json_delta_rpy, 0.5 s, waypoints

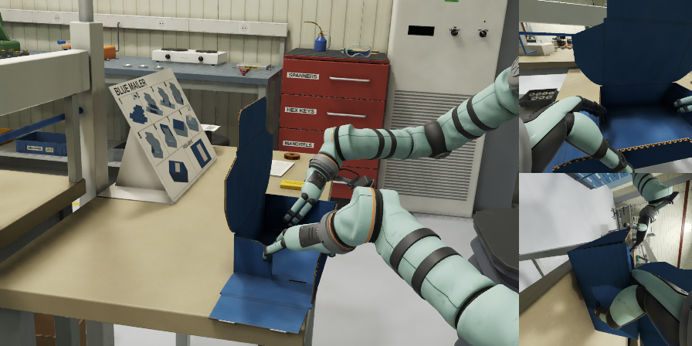R 531 -138 826, 54 4 -84, 5 100 7, 11, tips 12 30 102, 18 55 104, 3 53 103. L 489 89 859, 4 -70 -71, -99 -13 7, 81, tips 12 10 103, 20 -87 105, 1 -95 104. Base. Camera 427 947 1255, 15 -94 -29, -98 -17 4

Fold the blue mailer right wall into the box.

{"right": {"position": {"x": 0.5, "y": 2.1, "z": -21.5}, "rotation": {"roll": -4.2, "pitch": 1.0, "yaw": -0.1}, "grip": 0.00, "thumb": {"thumb_x": 1.8, "thumb_y": 8.7, "thumb_z": -2.5}, "index": {"index_x": -0.1, "index_y": -2.0, "index_z": -0.2}, "middle": {"middle_x": 0.0, "middle_y": -4.8, "middle_z": 0.2}}, "left": {"position": {"x": 0.7, "y": 0.1, "z": -0.7}, "rotation": {"roll": -0.1, "pitch": 0.3, "yaw": 0.0}, "thumb": {"thumb_x": 0.3, "thumb_y": -0.8, "thumb_z": 0.6}, "index": {"index_x": -2.1, "index_y": -2.3, "index_z": -1.3}, "middle": {"middle_x": 2.2, "middle_y": 5.1, "middle_z": 0.7}}}
